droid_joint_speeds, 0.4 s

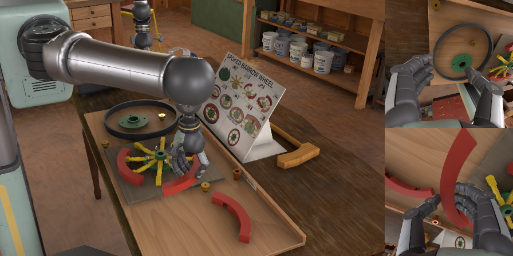R joints 92 54 -113 124 -72 -12 33, 403 -261 876, 1 -2 -100, -57 82 -3, 22, tips 0 -23 145, 23 20 146, 0 16 146, -23 20 146. L joints 118 66 -133 97 -69 23 -148, 476 409 957, -7 -23 -97, 6 -97 23, 64, tips 0 42 145, 23 -39 147, 0 -39 147, -23 -39 147. Torso joints 768. Base. Camera 20 -1168 1587, 34 80 -49, 92 -40 0

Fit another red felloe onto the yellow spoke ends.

[-0.07, -0.49, -0.07, 0.09, 0.07, -0.13, 1.78, 0.94, 0.000, 0.000, 0.000, 0.000, 0.000, 0.000, 0.000, 0.000, 0.000, 0.000, 0.000, 0.000, 0.00, 0.00, 0.00, 0.00, 0.00, 0.00, 0.00, 0.49, 0.000, 0.000, 0.000, 0.000, 0.000, 0.000, 0.000, 0.000, 0.000, 0.000, 0.000, 0.000, -0.001, 0.000, 0.000, 0.000]
